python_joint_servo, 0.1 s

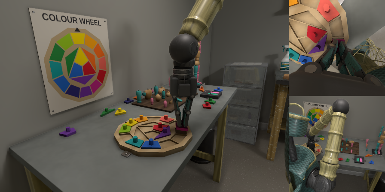R joints 143 -6 53 123 -46 -38 127, 437 173 59, 0 0 -100, -63 -77 0, 8. Torso joints 511. Base. Camera 62 570 297, 80 -53 -27, -56 -83 -4
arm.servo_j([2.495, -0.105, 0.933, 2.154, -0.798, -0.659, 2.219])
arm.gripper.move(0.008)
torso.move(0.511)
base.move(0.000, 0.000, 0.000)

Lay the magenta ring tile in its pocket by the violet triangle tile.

arm.servo_j([2.494, -0.107, 0.931, 2.153, -0.799, -0.657, 2.219])
arm.gripper.move(0.000)
